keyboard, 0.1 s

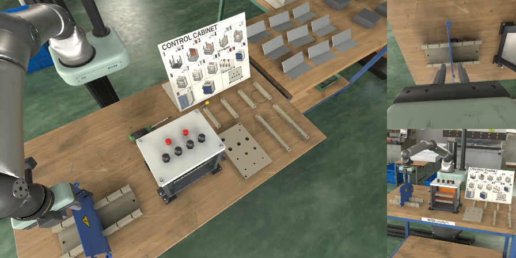R -319 555 52, -1 100 -1, 85 1 53, 27. Base. Camera 750, 2 88 47, 100 -2 0

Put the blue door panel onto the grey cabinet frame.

> a1 f6
